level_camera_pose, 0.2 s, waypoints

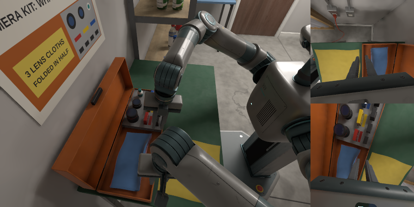R 0 565 361, -12 99 -3, 99 12 -3, 22. L -5 565 149, -13 99 3, -99 -13 3, 22. Base. Camera 1503, -1 76 65, 100 2 0
R500641340488599497599512497022 L499641287487599503401487503022 B500500500

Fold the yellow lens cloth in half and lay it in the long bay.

R500641340486599498599513497022 L499641287486599503401486503022 B500463548
